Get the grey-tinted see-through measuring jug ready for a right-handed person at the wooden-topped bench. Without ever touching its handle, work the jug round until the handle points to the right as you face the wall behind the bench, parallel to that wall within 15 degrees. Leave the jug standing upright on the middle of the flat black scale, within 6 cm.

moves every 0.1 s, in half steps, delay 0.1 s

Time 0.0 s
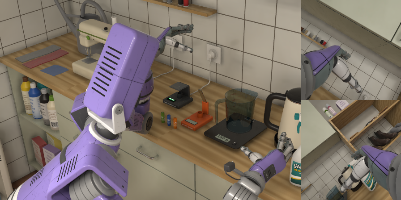C529 R565690525502506600595470500096t515488623i521606624m504606625r487607622e493748452 L523664663599515499492543410096t515512623i521394624m504394625r487393622e470743649

hold
Lt500501499i500498499
Lt500508497i500491496m500495498r500498499
Lt499515492i500485492m500486492r500491495
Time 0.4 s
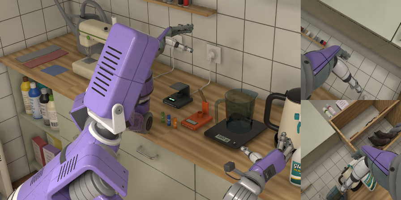C529 R565690525502506600595470500096t515488623i521606624m504606625r487607622e493748452 L523664663599515499492543410096t515512623i521394624m504394625r487393622e470743649

Lt501520487i500480486m500484489r500485490
Lt501516487i500482486m500485489r500483488
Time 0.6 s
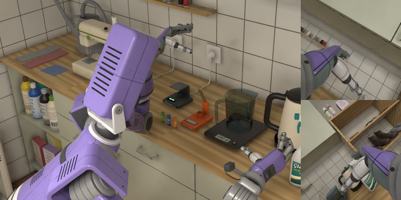C529 R565690525502506600595470500096t515488623i521606624m504606625r487607622e493748452 L523664663599515499492543410096t515520620i521388622m504388622r487390620e470743649

Lt499509491m500491492r500489492
Lt499505495i500495495m500493494r500492494
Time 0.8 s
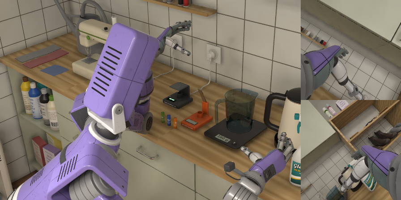C529 R565690525502506600595470500096t515488623i521606624m504606625r487607622e493748452 L523664663599515499492543410096t516531612i521375612m504377614r487378612e470743649

Lt500501498r500495495
hold
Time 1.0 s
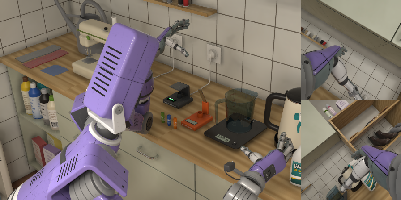C529 R565690525502506600595470500096t515488623i521606624m504606625r487607622e493748452 L523664663599515499492543410096t515536607i521371608m504372610r487373608e470743649

L501500498i500500499
L507502498502502504500
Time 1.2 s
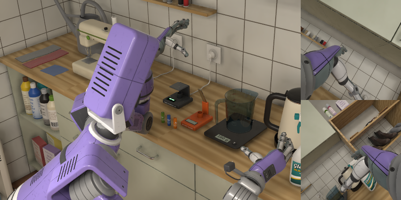C529 R565690525502506600595470500096t515488623i521606624m504606625r487607622e493748452 L523664663599515499492543410096t515536606i521370608m504370609r487370605e470743649

L518506494507506511500e506494502
L530510491512510517500e512492502
